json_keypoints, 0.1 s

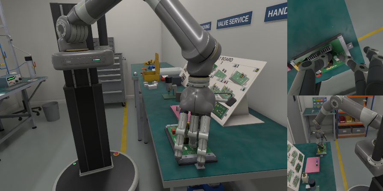R 619 348 853, 4 -4 -100, 73 -68 6, 18, tips 0 -21 176, 30 95 175, 0 20 178, -30 96 176. Base. Camera 1007 62 1159, -91 28 -31, 31 95 -4
{"arm": {"points": [613.7, 352.5, 973.1, 604.6, 360.9, 852.2, 632.7, 334.8, 854.4], "thumb": [0.0, -21.5, 175.9], "index": [30.3, 95.2, 175.4], "middle": [0.0, 20.1, 177.9], "ring": [-30.3, 95.6, 176.1]}, "base": [0.0, 0.0, 0.000]}

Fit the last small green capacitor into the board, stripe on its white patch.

{"arm": {"points": [613.8, 352.8, 976.4, 604.2, 361.5, 855.5, 633.2, 334.6, 857.7], "thumb": [0.0, -22.4, 175.8], "index": [30.3, 105.3, 170.4], "middle": [0.0, 20.4, 177.8], "ring": [-30.3, 105.7, 170.6]}, "base": [0.1, 0.0, -0.001]}
